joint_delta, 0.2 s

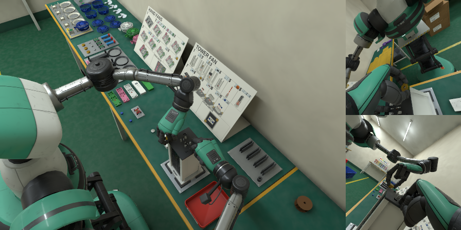R joints 74 64 -73 91 164 -64 -91, 481 -141 242, 1 71 -70, 0 70 71, 0, tips 21 44 80, 18 45 123, 6 43 75, -10 40 66, -22 39 59. L joints 101 4 -84 60 127 -107 -101, 436 -57 254, 1 -1 -100, 97 25 0, 16, tips 15 -31 124, 24 -61 125, 6 -63 126, -10 -43 56, -22 -42 51. Torso joints 247. Base. Camera 214 -475 985, 31 53 -79, 84 -55 -4

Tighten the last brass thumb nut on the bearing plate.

R497499497497498499497500t500500500i503488494m500500500r500500500l500500500 L495519503522503532562501t500501500i500498500m500499500r500500500l500500500 B500500500
